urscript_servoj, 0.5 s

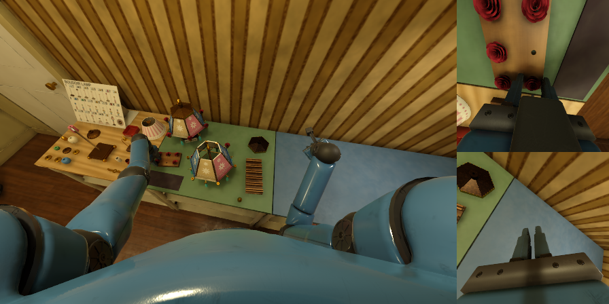R joints 28 0 128 0 -85 123, 489 -432 275, 60 -32 -74, 29 -77 57, 13. L joints 21 40 33 0 -73 -126, 599 420 33, 1 0 -100, -97 26 0, 40. Torso joints 732. Base. Camera 100 -4 884, 54 -3 -84, -6 -100 0
servoj([0.4855, 0.0023, 2.2295, -0.0009, -1.4876, 2.1547]) # right
rq_move(220) # right
servoj([0.3749, 0.7006, 0.5803, -0.0001, -1.2747, -2.2057]) # left
rq_move(148) # left
set_torso([0.732])
set_base([0.000, 0.000, 0.0000])

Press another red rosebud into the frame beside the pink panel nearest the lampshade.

servoj([0.4867, 0.0017, 2.2304, 0.0002, -1.4876, 2.1540]) # right
servoj([0.3731, 0.6614, 0.7041, -0.0001, -1.3587, -2.2039]) # left
rq_move(195) # left
set_base([0.000, 0.000, -0.0001])
